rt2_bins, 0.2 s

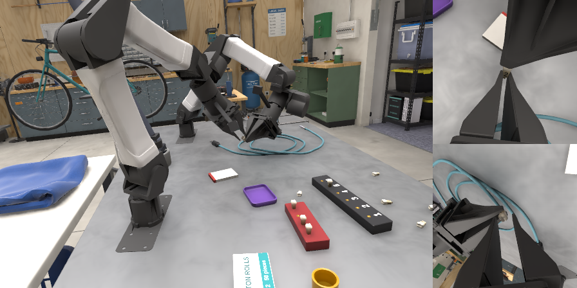R 276 -53 97, 39 45 -81, -79 -29 -54, 19. L 294 -34 80, -54 -50 -68, -73 69 7, 6. Camera 257 -786 326, -7 94 -32, 100 4 -9

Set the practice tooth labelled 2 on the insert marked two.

0 130 130 126 128 127 127 190 128 128 128 128 128 128 247
